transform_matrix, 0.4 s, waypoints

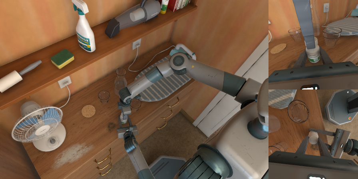R 587 135 939, 0 1 -100, -90 43 0, 42. L 598 128 876, 83 -42 -37, -45 -89 0, 51. Camera 167 517 2121, 38 -40 -83, -63 -77 8
right matrix: -0.429 -0.903 0.005 0.587 -0.903 0.429 0.013 0.135 -0.014 0.001 -1.000 0.939; gripper: 0.042
left matrix: 0.327 -0.455 0.828 0.598 -0.168 -0.891 -0.423 0.128 0.930 0.000 -0.368 0.876; gripper: 0.051

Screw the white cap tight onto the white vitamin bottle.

right matrix: -0.973 -0.231 0.012 0.587 -0.231 0.973 0.011 0.134 -0.014 0.008 -1.000 0.937; gripper: 0.032
left matrix: 0.328 -0.454 0.828 0.598 -0.166 -0.891 -0.423 0.128 0.930 0.001 -0.368 0.876; gripper: 0.041
